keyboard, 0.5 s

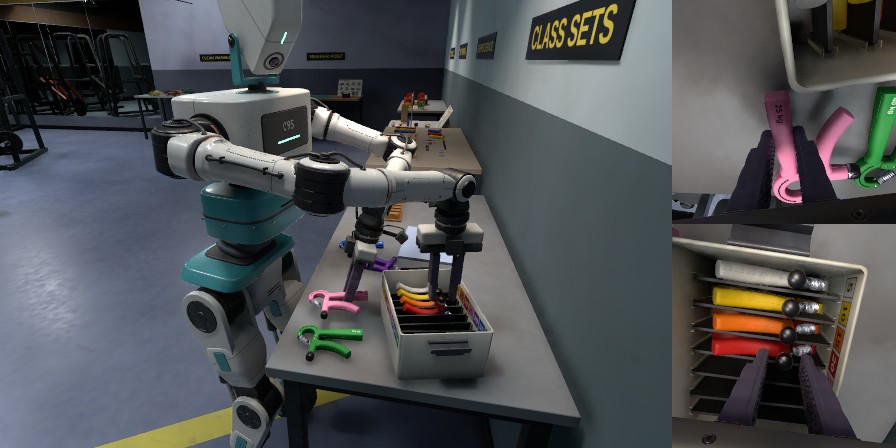R 237 490 712, 0 100 -1, 100 0 3, 34. L 27 563 824, -25 97 -1, 3 -1 -100, 21. Base. Camera 606, 0 40 92, 100 1 0

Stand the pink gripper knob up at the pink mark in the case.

R> a29 r107 s48 q4 L> d34 r126 s63 k21 q3 l1 x21
